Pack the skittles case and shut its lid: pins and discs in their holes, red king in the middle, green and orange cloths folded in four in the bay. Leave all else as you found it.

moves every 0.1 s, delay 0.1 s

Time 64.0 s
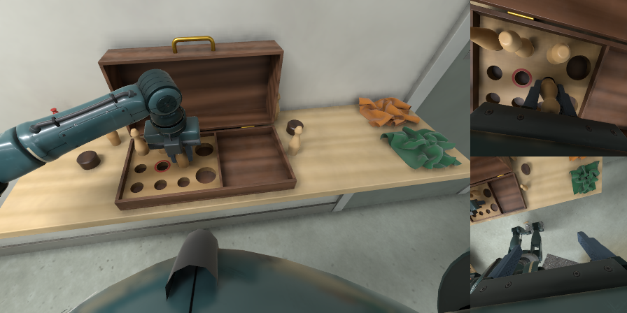C548 R576500316501600501599499514110e601476253 L465608343498598517599500515030e406562291 E492548

L500506500
L500502499500500500510
hold
L500500500
hold
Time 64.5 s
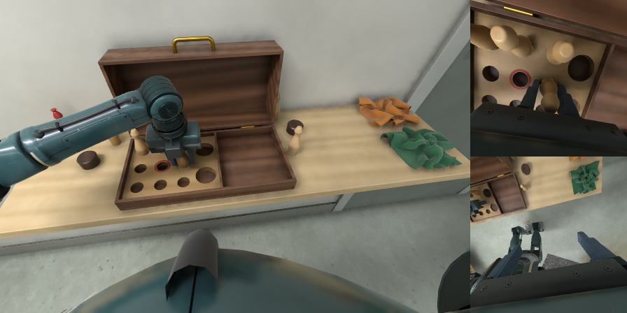C548 R576500316501600501599499514110e601476253 L465610343497598517599500515040e406563291 E492548

hold
hold
L500493500
L500485500
L500476500
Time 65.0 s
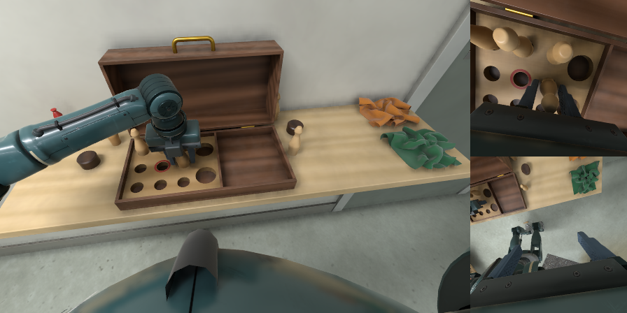C548 R576500316501600501599499514110e601476253 L465607343498598517599500515040e406562291 E492548

L500470500
L500466500
L500466500e500481505
L499467500
L496470500500501500507
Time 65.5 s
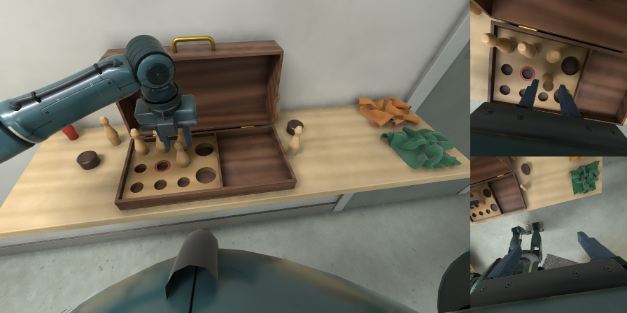C548 R576500316501600501599499514110e601476253 L465590343498598517599500515040e406553293 E492548

L489478500500505500500
L480486500501510500500
L473494500501513500500
L469498500501515500500
L467500500501516499500
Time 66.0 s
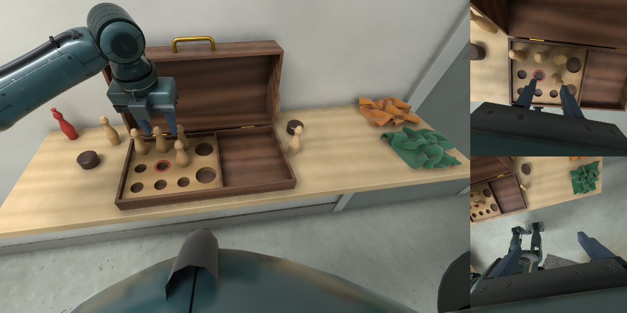C548 R576500316501600501599499514110e601476253 L455583343501598519600500497047e398550288 E492548

L466501500501516499500
L467501500502515500500
L467500500502515500500
L467500499501516499500
L466500499501516499500
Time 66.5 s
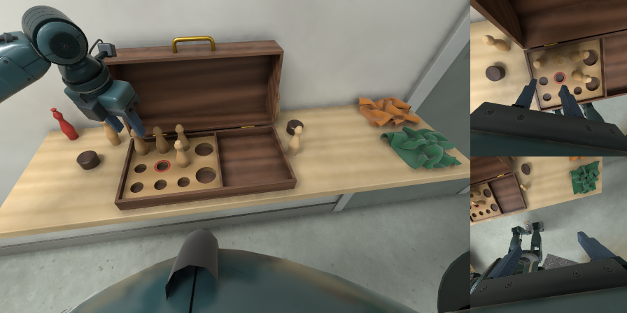C548 R576500316501600501599499514110e601476253 L437584342508598520595499468047e386551277 E492548

L467500500502516500500e483495480
L468500500502516500500
L469500501502516500500
L470500504501515499500
L473501508501515499500
